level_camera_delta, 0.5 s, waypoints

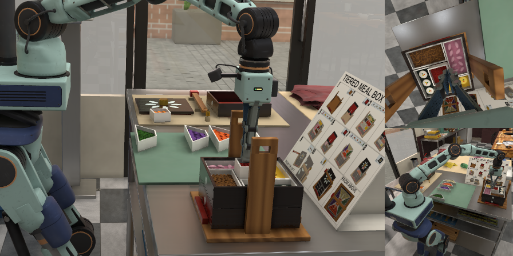R 143 437 1324, 0 100 -1, -13 1 99, 2. Base. Camera 578, 1 28 96, 100 -5 0

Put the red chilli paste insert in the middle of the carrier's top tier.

R500521497509500502498
